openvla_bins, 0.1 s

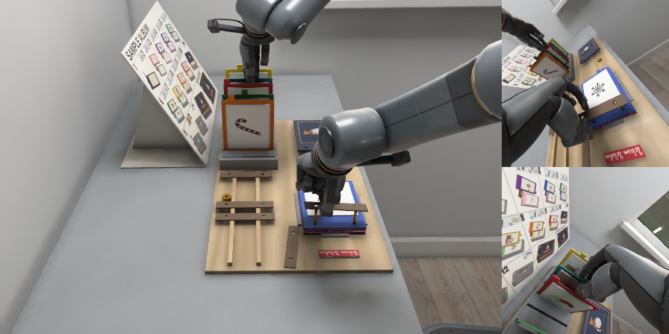R 0 -205 1122, 1 82 58, 0 -58 82, 10, tips 17 34 124, 25 60 124, 6 60 125, -13 40 66. L 121 67 870, -5 85 53, 19 53 -83, 6, tips 16 -29 108, 25 -58 110, 6 -45 64, -14 -43 57. Base. Camera 582, -1 -85 -53

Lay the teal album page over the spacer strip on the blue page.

128 129 129 128 128 128 25 128 128 128 128 128 128 128 128 128 128 128 128 128 129 128 128 128 128 0 128 128 128 128 128 128 128 128 128 128 128 128 128 128 128
